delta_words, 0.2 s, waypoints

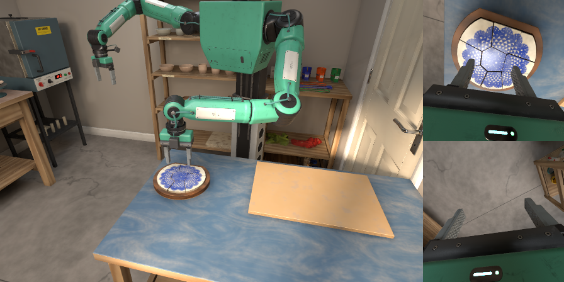R -551 372 1335, 0 100 0, 83 0 -56, 110. L -124 525 804, 0 100 0, 99 0 -14, 68. Base. Camera 611, 0 48 88, 100 1 0

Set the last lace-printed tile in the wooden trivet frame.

R up 1 tipaway 0 L right 3 up 39 away 18 cw 1 B500500500
